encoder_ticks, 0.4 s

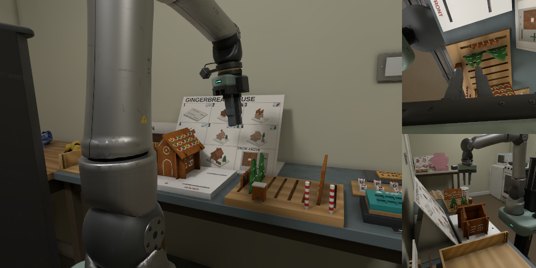R joints -2 1 -3 103 -7 77 -78, 436 -27 208, -2 -11 -99, 98 -18 0, 20. Torso joints 400. Base. Camera -213 -270 299, 87 47 -18, 47 -88 -4
2021,2054,2017,3223,1973,2926,1158,20,400,0,0,2048

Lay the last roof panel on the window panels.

2081,2018,1957,3275,2039,2853,1200,20,400,0,0,2048
